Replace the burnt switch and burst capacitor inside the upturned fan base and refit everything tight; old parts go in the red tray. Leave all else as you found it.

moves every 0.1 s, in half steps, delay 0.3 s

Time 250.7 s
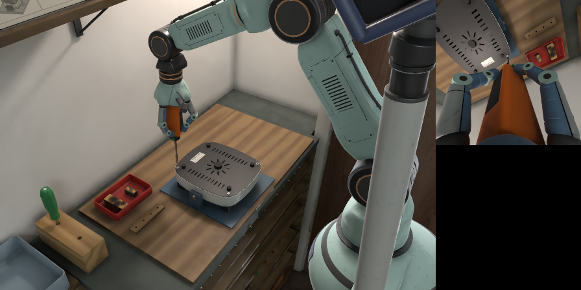C538 R470662479499600500400499509037t500474645i526503645m485523644e540566438

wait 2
R500510500
R501522503
R501526503
R502522501
R500520500
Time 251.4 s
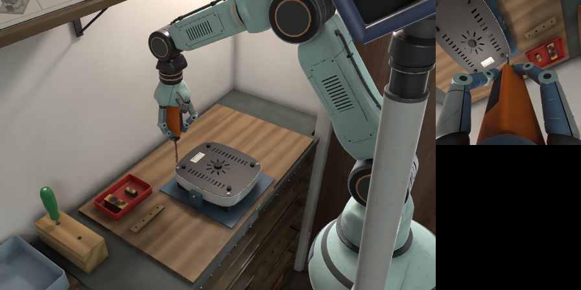C538 R470664479499600500400499509037t500474645i526503645m485523644e539567439

R500518500
R501518498
hold
R498518499
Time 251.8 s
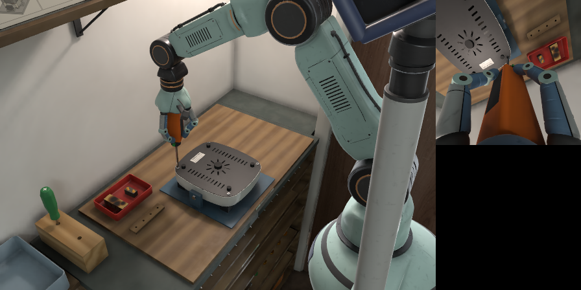C538 R471668480499600500400499509037t500474645i525503645m485523644e538568439

hold
R500518500
hold
hold
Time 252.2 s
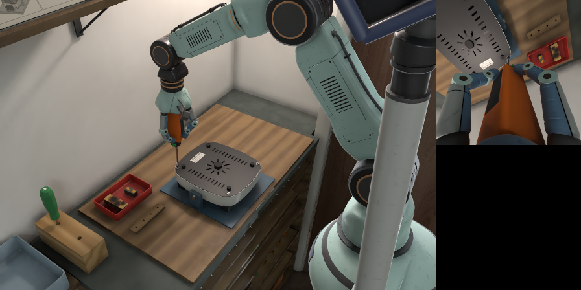C538 R471668480499600500400499509037t500474645i525503645m485523644e538568439

hold
hold
hold
hold
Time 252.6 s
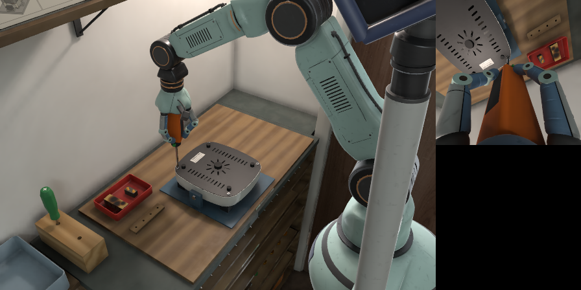C538 R471668480499600500400499509037t500474645i525503645m485523644e538568439

R500518500
hold
hold
hold
